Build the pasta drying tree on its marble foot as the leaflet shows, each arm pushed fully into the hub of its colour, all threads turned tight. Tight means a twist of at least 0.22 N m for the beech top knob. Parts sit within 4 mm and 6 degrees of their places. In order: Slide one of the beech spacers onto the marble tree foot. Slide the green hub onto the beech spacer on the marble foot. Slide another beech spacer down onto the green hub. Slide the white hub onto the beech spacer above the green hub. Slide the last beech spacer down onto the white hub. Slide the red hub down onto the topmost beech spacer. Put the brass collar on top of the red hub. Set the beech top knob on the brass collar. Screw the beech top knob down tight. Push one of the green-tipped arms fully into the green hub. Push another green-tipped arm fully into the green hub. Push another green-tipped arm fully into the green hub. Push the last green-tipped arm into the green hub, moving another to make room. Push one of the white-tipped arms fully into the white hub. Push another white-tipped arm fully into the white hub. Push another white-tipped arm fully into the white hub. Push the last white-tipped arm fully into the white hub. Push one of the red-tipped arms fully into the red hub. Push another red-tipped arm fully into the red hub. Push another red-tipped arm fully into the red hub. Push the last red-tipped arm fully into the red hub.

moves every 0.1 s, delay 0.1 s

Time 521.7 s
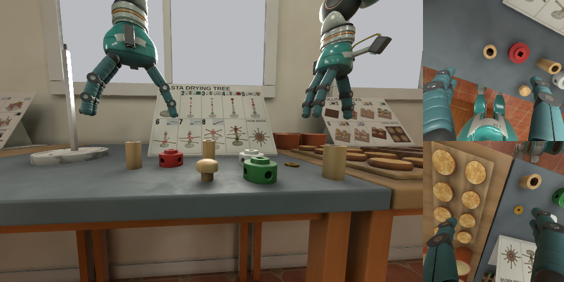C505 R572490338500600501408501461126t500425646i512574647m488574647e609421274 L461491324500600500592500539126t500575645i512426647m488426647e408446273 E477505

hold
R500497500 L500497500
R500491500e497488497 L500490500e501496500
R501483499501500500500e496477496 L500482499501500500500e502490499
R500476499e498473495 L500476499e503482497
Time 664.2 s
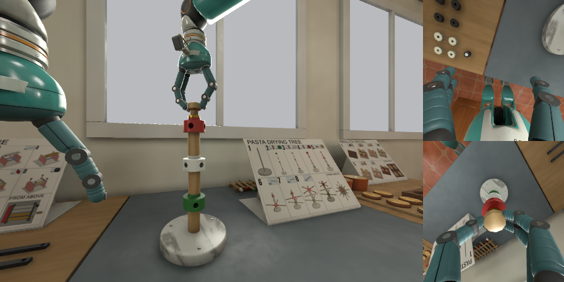C500 R489475345499600500406500535029t500477645i512523646m488524646e547422298 L446516288501600500586500551126t500575645i512426647m488426647e397464232 E469500

Rt500514496i500489497m500489497
Rt500499500i500499500m500499500
Rt500498500i500501500m500501500
Rt500497500i500502500m500502500
R500500500t500497500i500503500m500503500
Rt500495500i500505500m500504500
Ri500505500m500504500
R500500500t500497500i500503500m500501500
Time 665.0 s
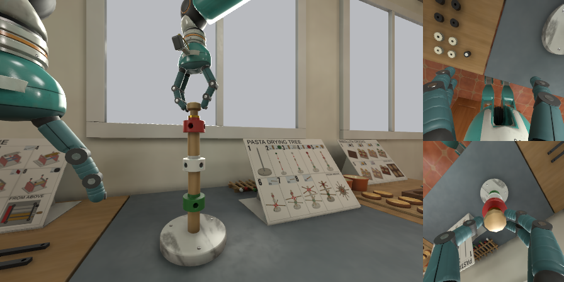C500 R489475345500600500406500535038t500472645i512527647m488529647e546422298 L446516288500600500586500551126t500575645i512426647m488426647e397464232 E469500

hold
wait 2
Rt500499500
R500500500500488500500
R500500500500466500500
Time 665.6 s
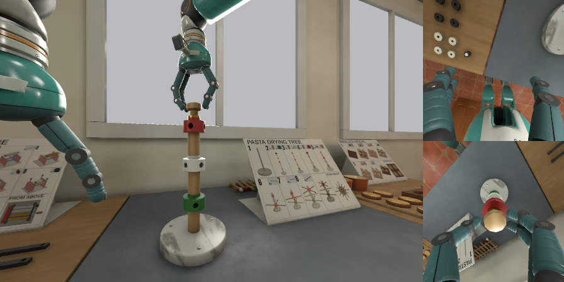C500 R489475345500600500405500533044t500469645i512530647m488530647e546422298 L446516288500600500586500551126t500575645i512426647m488426647e397464232 E469500

R500500500500450500500
R500500500500445500500
R500500500500444500500
R500500500500445500500
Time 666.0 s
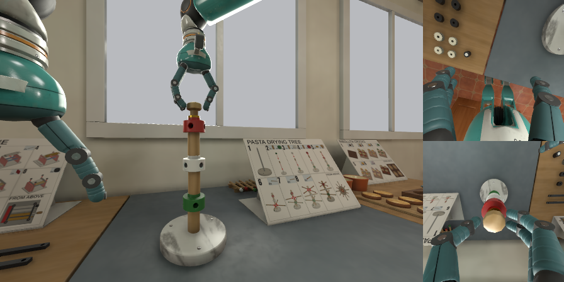C500 R489475345500600500408500460044t500469645i512530647m488530647e548424301 L446516288500600500586500551126t500575645i512426647m488426647e397464232 E469500

R500500500499445500500e503506505
R500500500499445500500
R500500500500445500500
R500499500500445500500
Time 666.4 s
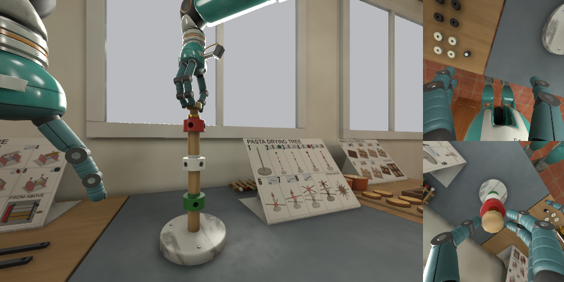C500 R489475345500600500469500405044t500469645i512530647m488530647e550427304 L446515288501600500586500551126t500575645i512426647m488426647e397463232 E469500

R500500499500445500500
R500500500500445500500e501505504
R500500500500445500500
R499500500499445500500
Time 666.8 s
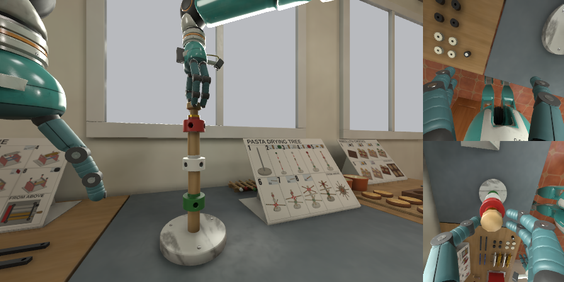C500 R489475345500600500550500414044t500469645i512530647m488530647e551430306 L446515288500600500586500551126t500575645i512426647m488426647e397463232 E469500

R500501500499445500500
R500500500500444500500
R500500500500445500500e502505503
R500500500500445500500
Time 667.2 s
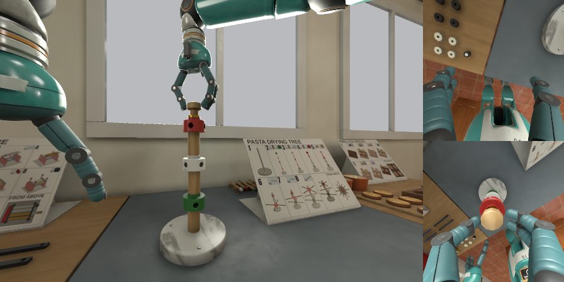C500 R489475345500600500598500480044t500469645i512530647m488530647e551434308 L446516288500600500586500551126t500575645i512426647m488426647e397463232 E469500

R500500500500445500500
R500500500499444500500
R500500500499445500500e500504502
R500500500500445500500
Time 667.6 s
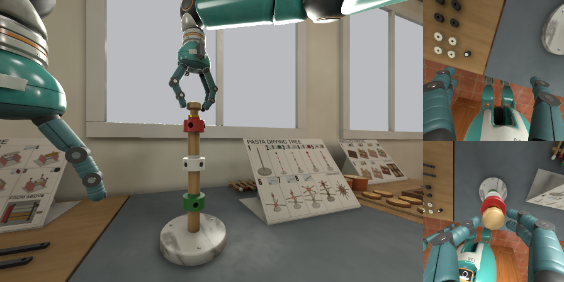C500 R489475345500600500580500560044t500469645i512530647m488530647e552436310 L446515288500600500586500551126t500575645i512426647m488426647e397463232 E469500

R500500500500445501500
R500501500499445500500
R500500500500445500500
R499500500500445500500e500504502
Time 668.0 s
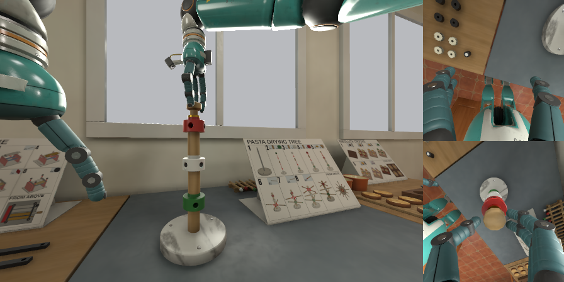C500 R489475345500600500508500600044t500469645i512530647m488530647e552439312 L446516288500600500586500551126t500575645i512426647m488426647e397463232 E469500

R500500500500458500500
R500500500500480500500
R500499500
hold
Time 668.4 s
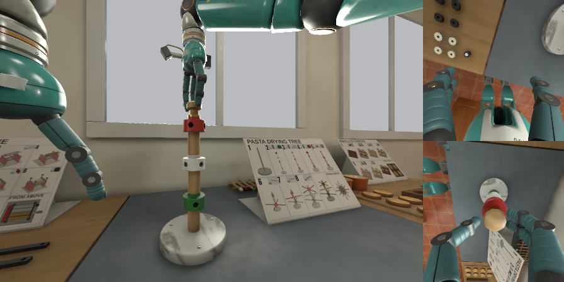C500 R489475345500600500460499592044t500469645i512530647m488530647e552440312 L446515288500600500586500551126t500575645i512426647m488426647e397463232 E469500

hold
Rt500508500i500495500m500495500
Rt500510500
Rt500504500i500495500m500495500
Rt500504500i500495500m500495500
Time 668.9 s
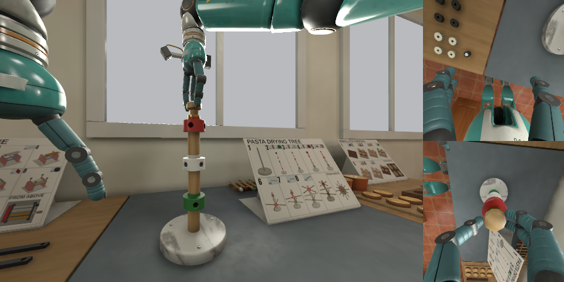C500 R489475345500600500461500592034t500476645i512527647m488526647e552440312 L446515288500600500586500551126t500575645i512426647m488426647e397463232 E469500

Rt500501500i500499500m500499500
Rt500514496i500490497m500490497
Rt500526489i500481493m500480493
Rt500531485i500476491m500475491
Rt500528487i500477492m500477492
R500500500
R500500500500512500500t500527488i500478492m500478492
R500500500500533500500t500526488
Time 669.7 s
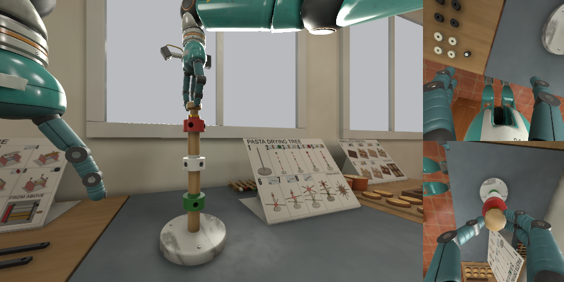C500 R489475345500600500461499592029t500478645i512524646m488524646e552440312 L446515288500600500586500551126t500575645i512426647m488426647e397463232 E469500

R500500500500547500500i500479493m500479493
R500500500500552500500e500493496
R501500500500553500500
R501500500500553500500t500525489
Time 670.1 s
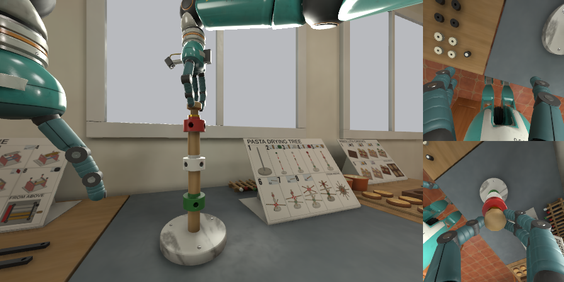C500 R488475345500600500532500595029t500478645i512524646m488524646e552438311 L446515288500600500586500551126t500575645i512426647m488426647e397463232 E469500

R502500500500553500500
R502500500500553500500i500480493
R503500500500553499500m500480493e500492495
R503500499500553499500
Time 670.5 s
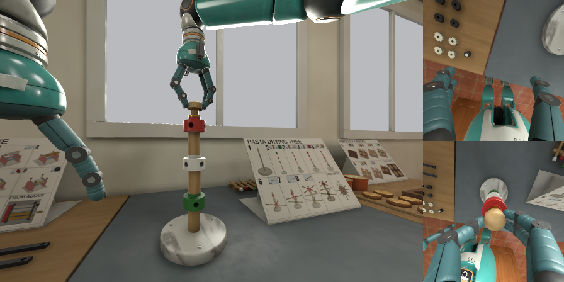C500 R488475345500600500590500544029t500478645i512524646m488524646e552436310 L446515288501600500586500551126t500575645i512426647m488426647e397463232 E469500

R503500499500554500500
R503500498500553500500
R503500498500553499500
R503500498500553499500
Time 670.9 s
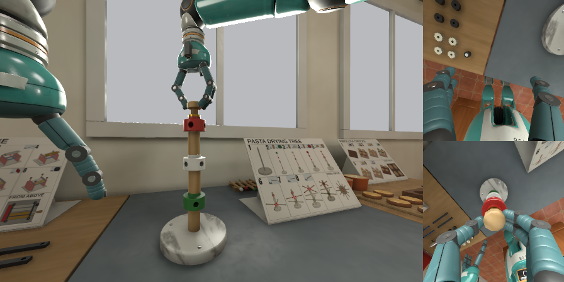C500 R488475345499600500594501465029t500477645i512523646m488523646e552433308 L446515288501600500586500551126t500575645i512426647m488426647e397463232 E469500

R503500497500553499500e500492494
R503500497500553500500
R502500497500541500500
R502500497499519499500
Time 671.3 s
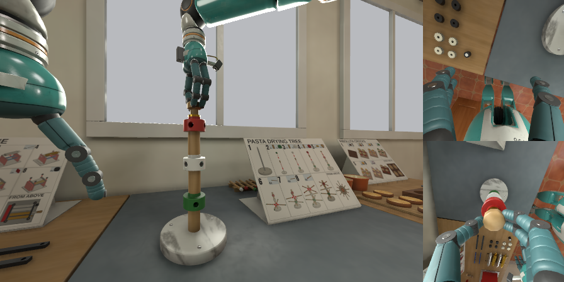C500 R488475345500600501549501413029t500476645i512523646m488523646e551430306 L446515288501600500586500551126t500575645i512426647m488426647e397463232 E469500

R502500497499505499500
hold
hold
R502500497499521500500
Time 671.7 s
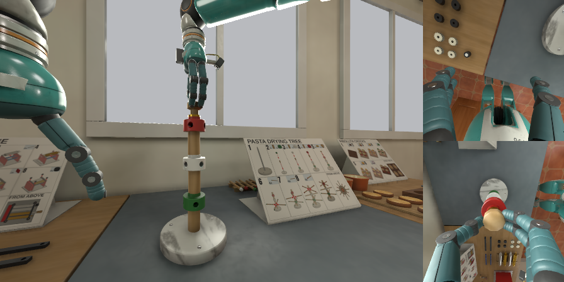C500 R488475346500600501533501406029t500476645i512523646m488523646e551430306 L446515288501600500586500551126t500575645i512426647m488426647e397463232 E469500

R502500497500539500500
R502500497500529499500
R502500497499511499500
hold
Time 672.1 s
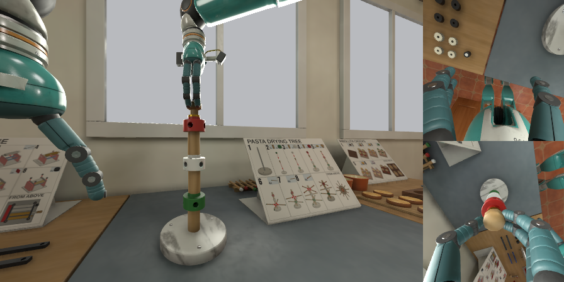C500 R489475346500600501496501400029t500476645i512523646m488523646e551429305 L446515288501600500586500551126t500575645i512426647m488426647e397463232 E469500

hold
R502500496500521500500e499494496
R502500497500539500500e498492494
R501500497499529500500t500528488i500482494
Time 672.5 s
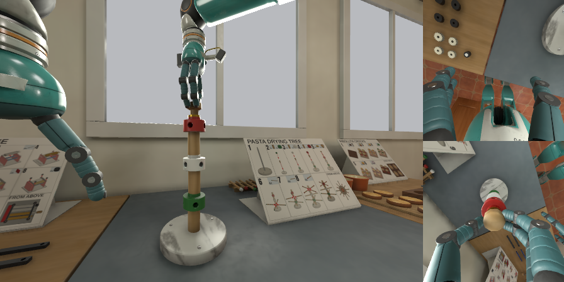C500 R489475345500600501475501403029t500476645i512523646m488523646e550428304 L446515288500600500586500551126t500575645i512426647m488426647e397463232 E469500

R501500497499511499500
hold
hold
R500500497500522500500
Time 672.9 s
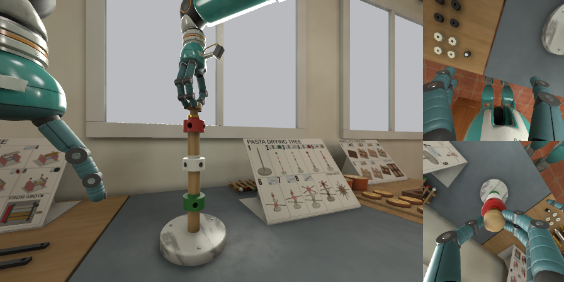C500 R489475345500600500459500409029t500477645i512522646m488523646e549427303 L446516288501600500586500551126t500575645i512426647m488426647e397463232 E469500

R500500497500540500500
R499500498500529501500t500527488i500485495m500479493
Rt500525489i500489495m500477492
R496501501500502500500t500523490i500492497
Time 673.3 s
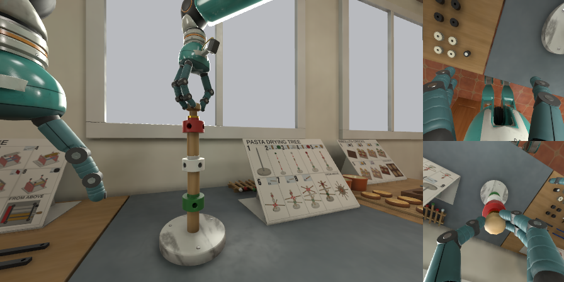C500 R490475345500600500428500431026t500479645i512518645m488526647e549426303 L446515288500600500586500551126t500575645i512426647m488426647e397463232 E469500

R496501501500501500500t500522491i500493497m500477493
Rt500521491m500478493
Rt500516494i500495498m500483495
Rt500506499i500498500m500494499
Rt500499500i500501500m500501500
Rt500498500i500502500m500502500
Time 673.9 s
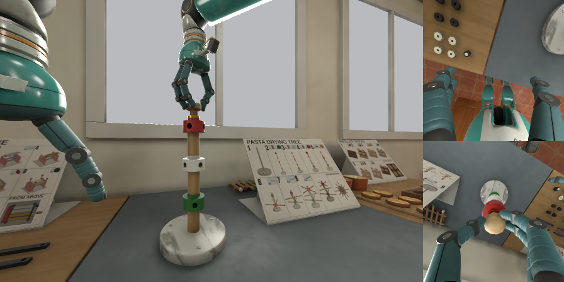C500 R490475345500600500427500431028t500477645i512518646m488527647e550426303 L446516288500600500586500551126t500575645i512426647m488426647e397464232 E469500

R496501501t500497500i500503500m500503500
Rt500497500i500504500m500504500
Rt500492500i500512500m500507500
R499500500t500491500i500514501m500504500
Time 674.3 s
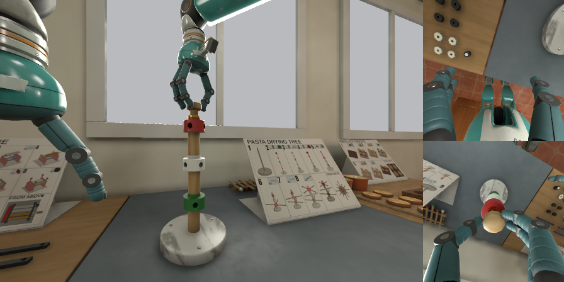C500 R489475345500600500427500432037t500473645i512523646m488530647e549426302 L446516288501600500586500551126t500575645i512426647m488426647e397463232 E469500

Rt500493500i500509501m500502500
Rt500498500
hold
hold
R500495500
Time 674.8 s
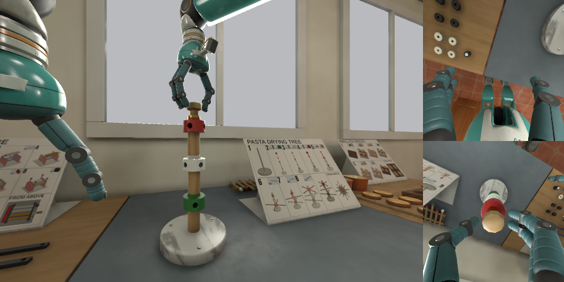C500 R489475345500600500427500431051t500466645i512534647m488533647e549426303 L446515288500600500586500551126t500575645i512426647m488426647e397463232 E469500

R500488500
R500482500
R503479501
R516481505500500503500
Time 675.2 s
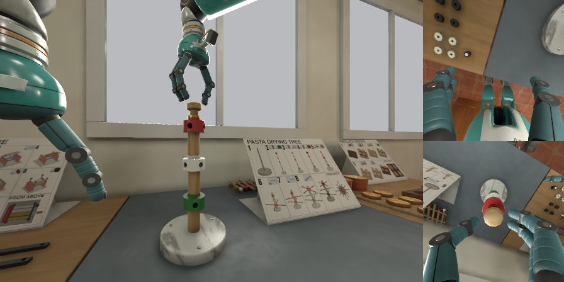C500 R489471345500600500427500431050t500466645i512534647m488533647e548425302 L446515288500600500586500551126t500575645i512426647m488426647e397463232 E469500

R532486509499500505500
R545497512499500504500
R548506512500500501500
R538510509500500497500e528501499
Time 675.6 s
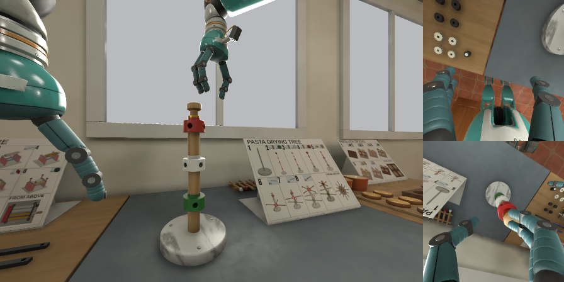C500 R501465348495600499427496431050t500466645i512534647m488533647e559424302 L446516288501600500586500551126t500575645i512426647m488426647e397463232 E469500

R526509505500500495500e512498498
R512506502500500496500e504499499
Re502501500
R501501500
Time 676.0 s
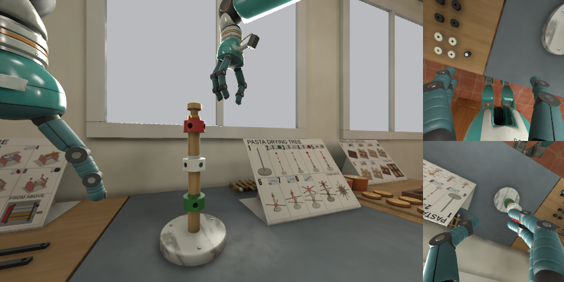C500 R514469351500600499427499431050t500466645i512534647m488533647e568424302 L446516288501600500586500551126t500575645i512426647m488426647e397463232 E469500

hold
R500500500
hold
B500499501
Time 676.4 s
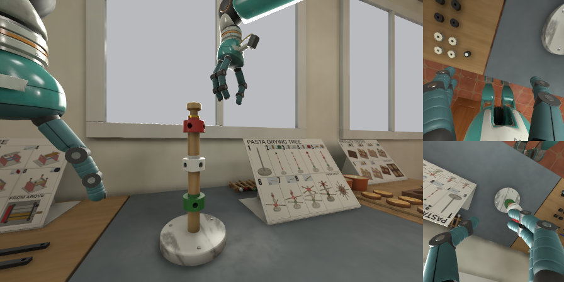C500 R514469351500600499427499431050t500466645i512534647m488533647e568424302 L446516288500600500586500551126t500575645i512426647m488426647e397463232 E469500

B500496503
B500493507
B500489511
B500485514
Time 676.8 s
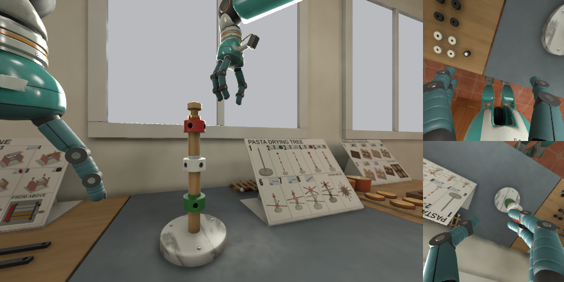C500 R514469351500600500427500431050t500466645i512534647m488533647e568424301 L446516288501600500586500551126t500575645i512426647m488426647e397463232 E469500

B500481517
B500478521
B500475524
B500472526
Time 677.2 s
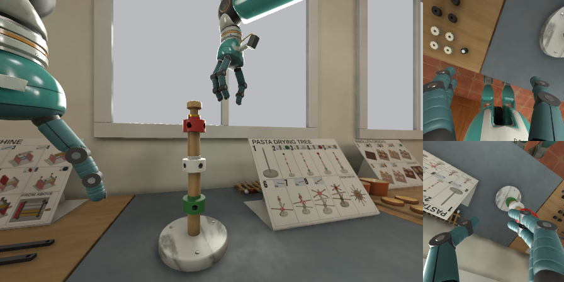C500 R514469351500600500427500431050t500466645i512534647m488533647e567424301 L446516288501600500586499551126t500575645i512426647m488426647e396463232 E469500

B500469528
B500467530
B500466532
B501465534
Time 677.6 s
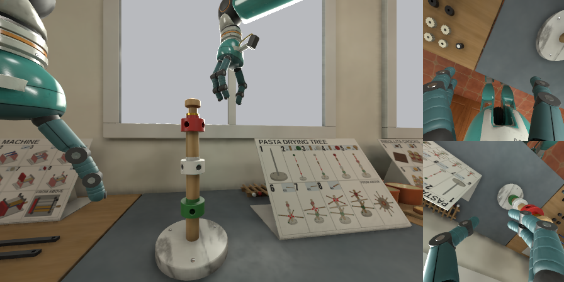C500 R514469351500600499427499431050t500466645i512534647m488533647e567424300 L446516288501600500586500551126t500575645i512426647m488426647e396463232 E469500

B501463535
B500462535
B500462535
B501463536
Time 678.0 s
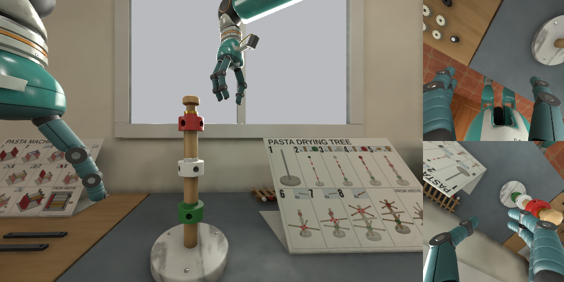C500 R514469351500600499427499431050t500466645i512534647m488533647e567424300 L446516288501600500586500551126t500575645i512426647m488426647e396463232 E469500

B501463535
B500464534
B500465533
B500467531
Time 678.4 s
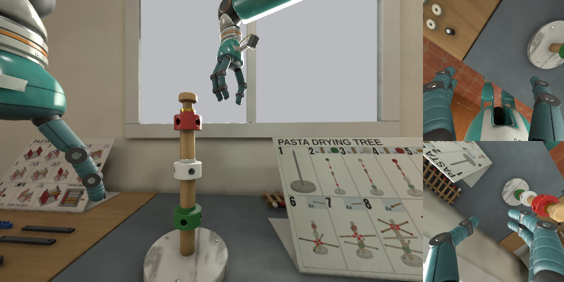C500 R514469351500600499427499431050t500466645i512534647m488533647e567424300 L446516288501600500586500551126t500575645i512426647m488426647e396463232 E469500

B500469529
B500471527
B501474525
B501477522
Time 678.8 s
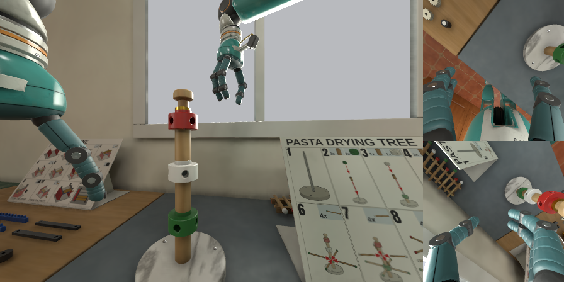C500 R514469351500600499427499431050t500466645i512534647m488533647e567424300 L446516288500600500586500551126t500575645i512426647m488426647e396463232 E469500

B500481518
B499484515
B500487512
B500491508
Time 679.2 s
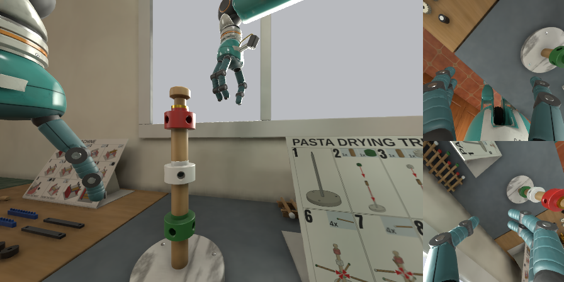C500 R514469351500600499427499431050t500466645i512534647m488533647e567424301 L446516288500600500586500551126t500575645i512426647m488426647e397463232 E469500

B500495504
hold
hold
hold
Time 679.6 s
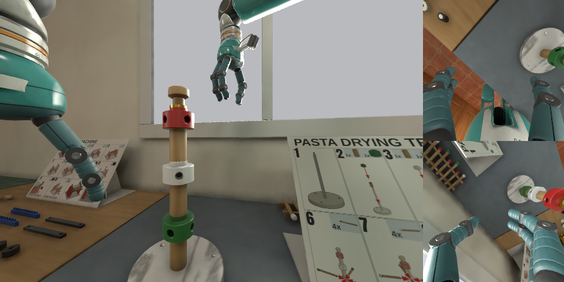C500 R514469351500600499427499431050t500466645i512534647m488533647e568424302 L446516288500600500586500551126t500575645i512426647m488426647e397463232 E469500

hold
hold
R501502502499500510500t500506500i500493500m500493500
R502507503498500521500t500512500i500488500m500488500
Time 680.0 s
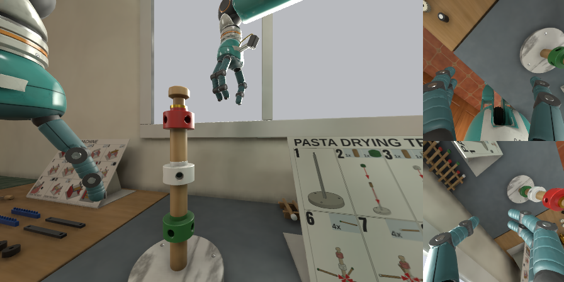C500 R514469351498600499427498431050t500466645i512533647m488533647e568424302 L446516288501600500586500551126t500575645i512426647m488426647e397463232 E469500

R509524505496501533500t500512500i500488500m500488500
R515542507494502540500t500508498i500493498m500493498
R523549509494503537500t500502500i500497500m500497500
R529549509495504530500t500507498i500494498m500494498
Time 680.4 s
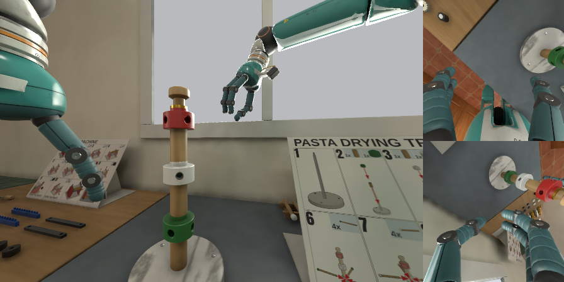C500 R517482353450587494437459434026t500478644i512521646m488521646e592436303 L446516288501600500586500551126t500575645i512426647m488426647e397463232 E469500

R533546508495505520500t500517494i500487496m500487496
R538543508494506511500t500502500i500499500m500499500
R542540508494507504500t500494503i500504502m500504502
R544536508493508497500t500490504
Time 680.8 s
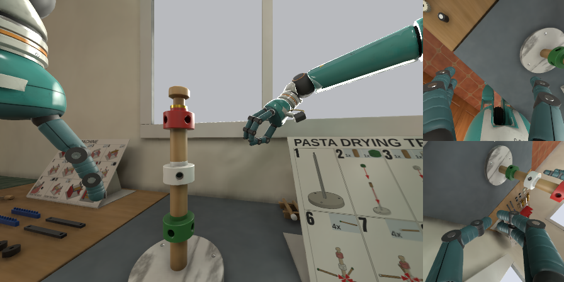C500 R532501357429570493445439443011t500487643i512515645m488515645e611451299 L446516288501600500586500551126t500575645i512426647m488426647e397463232 E469500

R545531508493510490500e507504494
R546530508493512486500e503501496
R547527508492514482500
R547528508492517478500
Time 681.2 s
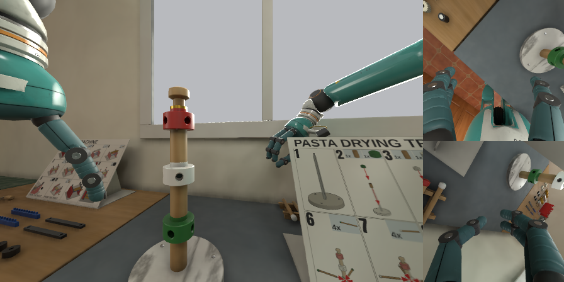C500 R553516361440580496428443460023t500479645i512520646m488519646e615454296 L446516288500600500586500551126t500575645i512426647m488426647e397463232 E469500

R546527510493521476500
R545529510493524475500
R540533511495528476500e496504507
R533537511496529478500e491506510
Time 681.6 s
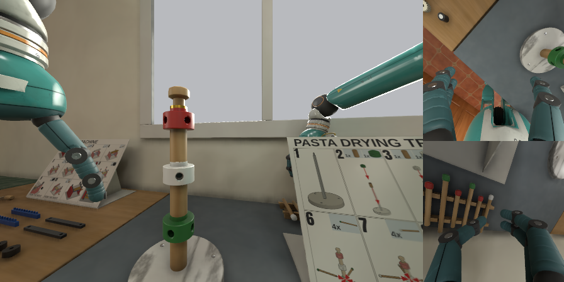C500 R574529365471596500404471495024t500479645i512520646m488520646e614454296 L446516288500600500586500551126t500575645i512426647m488426647e397463232 E469500

R522534509497522485500e489506511
R510523507500513494500
R504514504500507498500
R502508501500503499500
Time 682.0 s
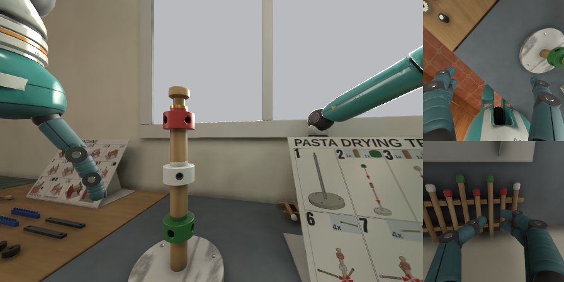C500 R583542369489599503404489524024t500479645i512520646m488520646e611457301 L446516288500600500586500551126t500575645i512426647m488426647e397463232 E469500

hold
R500501500
R500500500500500500500
R500500500
hold
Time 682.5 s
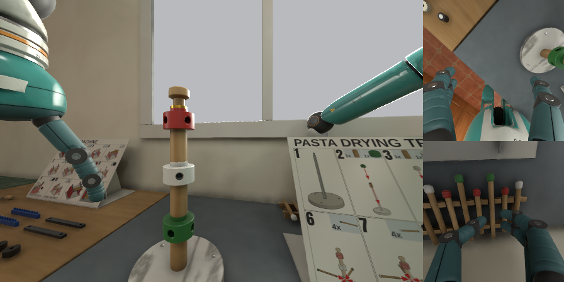C500 R583543369490599503404489526024t500479645i512520646m488520646e610457301 L446516288500600500586500551126t500575645i512426647m488426647e397464232 E469500

hold
hold
R501510503t500505500i500495500m500495500
R502520507500501500500
R502522508
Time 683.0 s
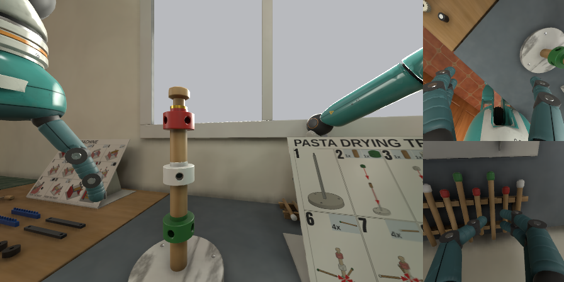C500 R583546370490599503404489526019t500481646i512518647m488518647e610458302 L446516288500600500586500551126t500575645i512426647m488426647e397463232 E469500

R501520506t500506498i500495499m500495499
R499517503t500501500i500499500m500499500
R499513501
R499509500
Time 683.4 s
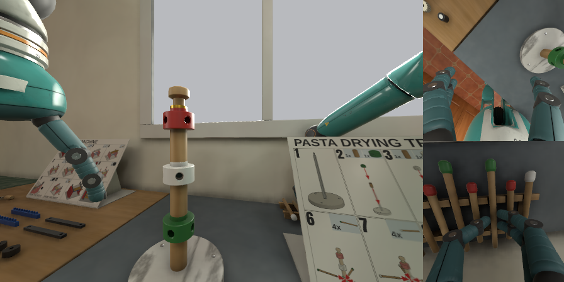C500 R583554372490599503404489526011t500486645i512514646m488514646e606462306 L446516288500600500586500551126t500575645i512426647m488426647e397464232 E469500

R499506501
R500504500
hold
hold
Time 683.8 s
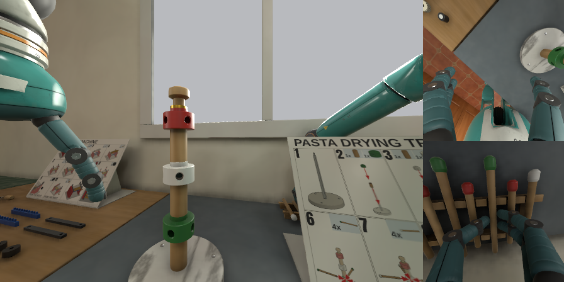C500 R583556372490599503404489526012t500485645i512514646m488514646e605463307 L446516288500600500586500551126t500575645i512426647m488426647e397463232 E469500

hold
hold
Rt500505500i500496500m500495500
hold
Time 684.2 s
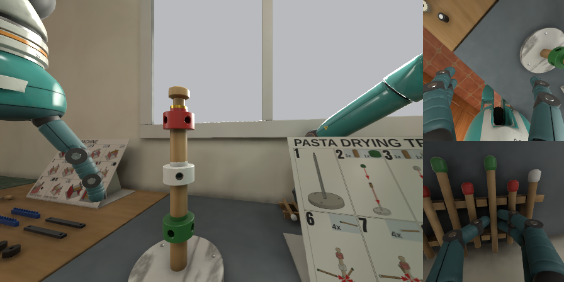C500 R583556372490599503404489526012t500485645i512514646m488514646e605463307 L446516288500600500586500551126t500575645i512426647m488426647e397463232 E469500

Rt500505500i500495500m500495500
Rt500502499i500499499m500498499
Rt500506497i500496498m500496498
Rt500508496i500495497m500494497
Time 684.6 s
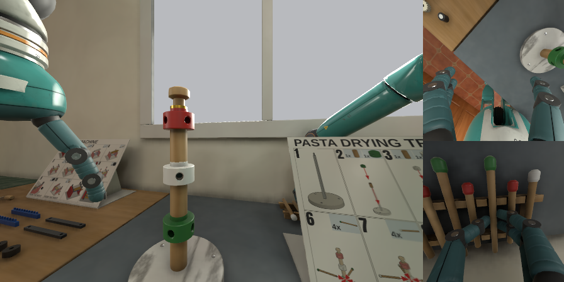C500 R583556372490599503404489526009t500487646i512513647m488512647e605463307 L446516288500600500586500551126t500575645i512426647m488426647e397464232 E469500

hold
Rt500508497i500494498m500493498
hold
hold
